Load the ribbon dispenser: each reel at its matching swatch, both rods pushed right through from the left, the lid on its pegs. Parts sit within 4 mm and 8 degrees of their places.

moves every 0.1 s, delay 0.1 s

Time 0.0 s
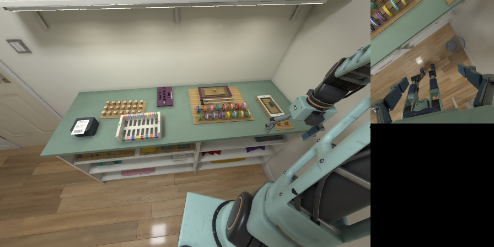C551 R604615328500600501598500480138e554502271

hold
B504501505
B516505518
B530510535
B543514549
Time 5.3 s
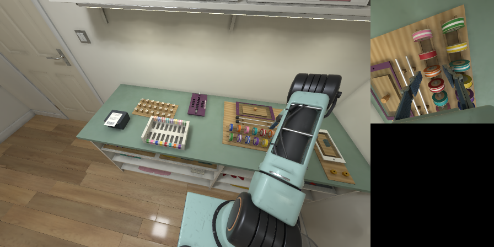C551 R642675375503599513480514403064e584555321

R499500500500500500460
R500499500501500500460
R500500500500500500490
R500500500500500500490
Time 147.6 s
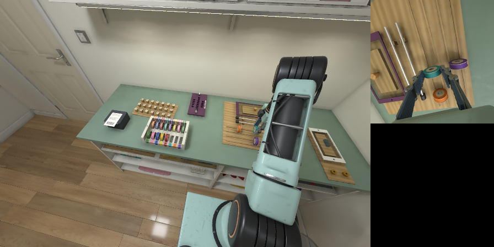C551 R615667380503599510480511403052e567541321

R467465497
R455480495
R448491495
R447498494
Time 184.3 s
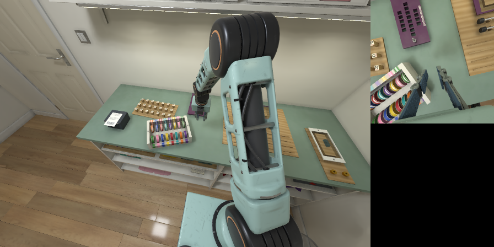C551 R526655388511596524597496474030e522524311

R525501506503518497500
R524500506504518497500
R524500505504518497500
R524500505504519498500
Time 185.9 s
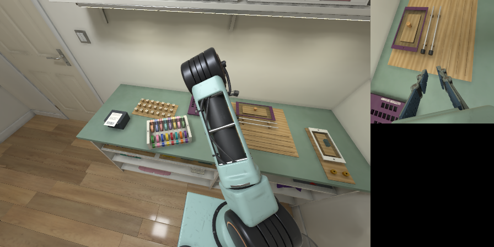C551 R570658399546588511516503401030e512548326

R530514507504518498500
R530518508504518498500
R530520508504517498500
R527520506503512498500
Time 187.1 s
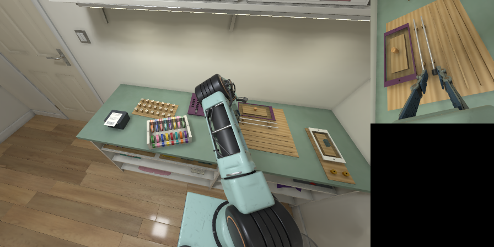C551 R590671404551586499479511403030e522568336

R497512497
R499514500
R500516502
R500516502
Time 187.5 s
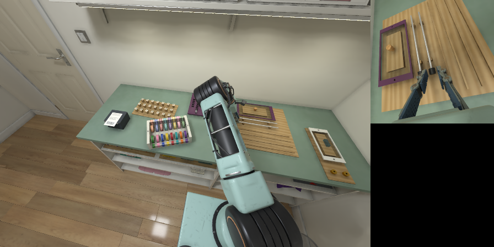C551 R589677403551586499480511403030e521571336

R500513501
R500507502500500500470
hold
R501500500
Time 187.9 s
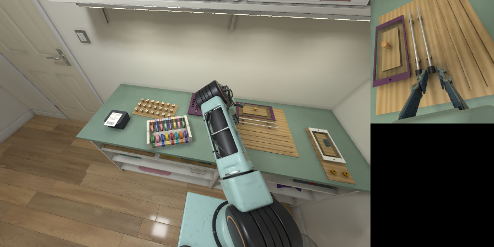C551 R589681404551586499480510403024e522575337

hold
hold
hold
hold
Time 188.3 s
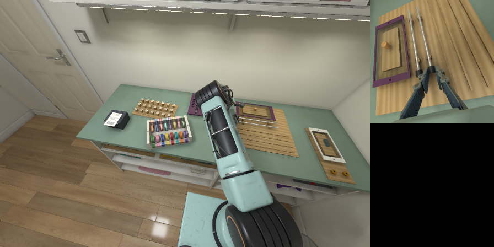C551 R589680404551586499480510403020e522575337

hold
R500494500
R499488499
R499480499
R500473500
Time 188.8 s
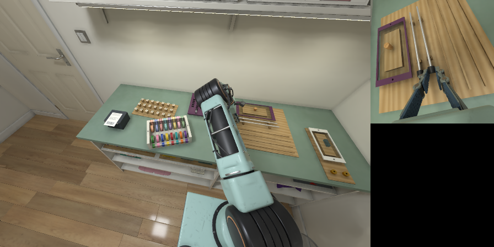C551 R589675404551586499480511403020e521571336

R500465500
R500461500
R500463500
R500469500
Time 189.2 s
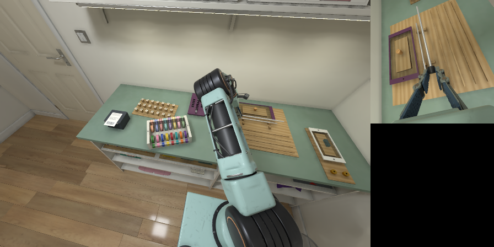C551 R589660404551586499480511403020e521560333

R500482500
R500494500
hold
hold
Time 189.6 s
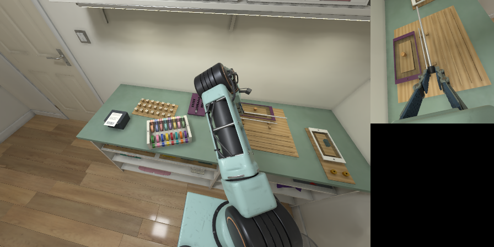C551 R589655404551586499480510403020e521558332

hold
B500502500
B501506500
B502510500
B503514500
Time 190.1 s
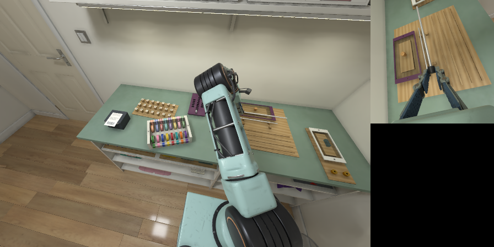C551 R589655404551586499480510403020e520558333

B503518500
B504523500
B505526500
B506528500
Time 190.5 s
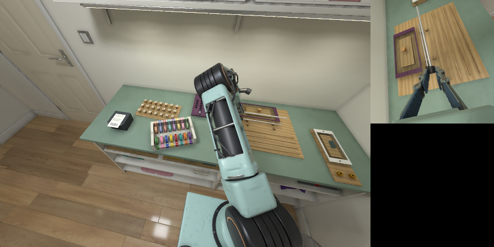C551 R589655404551586499480510403020e519558333

B507530500
B507533500
B507535500
B507536500
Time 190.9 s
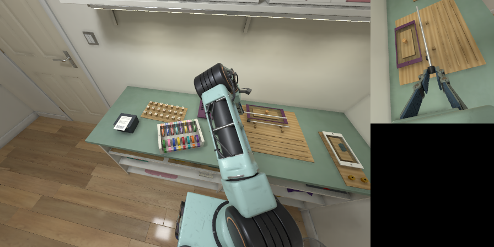C551 R589655404551586499480510403020e519558333

B508537500
B508538500
B508537500
B507537500
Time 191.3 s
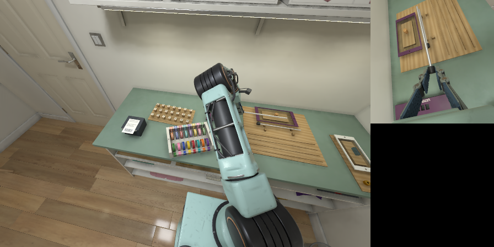C551 R589655404551586499480510403020e519558333

B507536500
B507534500
B507533500
B507531500
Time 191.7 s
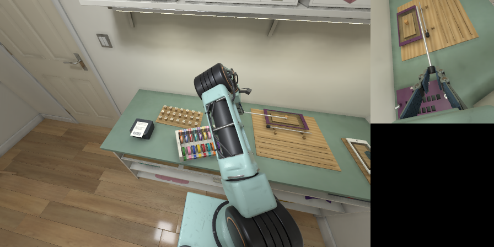C551 R589655404551586499480510403020e519558333

B506527500
B505524500
B504521500
B503517500
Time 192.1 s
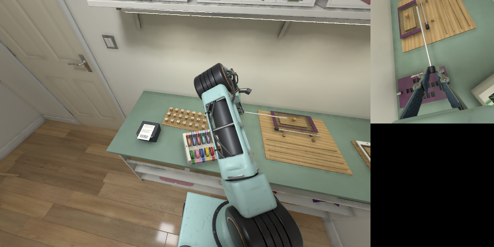C551 R589655404551586499480510403020e520558333

B503513500
B502509500
B501505500
hold
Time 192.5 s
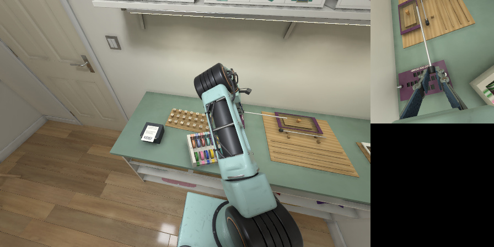C551 R589655404551586499480510403020e521558332

hold
hold
hold
R485500492
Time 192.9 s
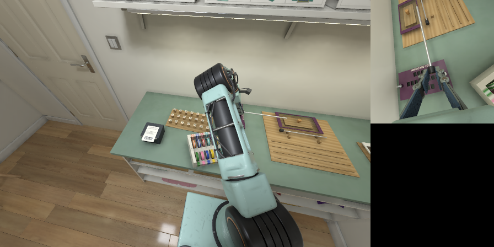C551 R589655404551586499480510403020e521558332

R469500484500499500500
R457499478499498499500
R454499476499497499500
R453500475499497500500
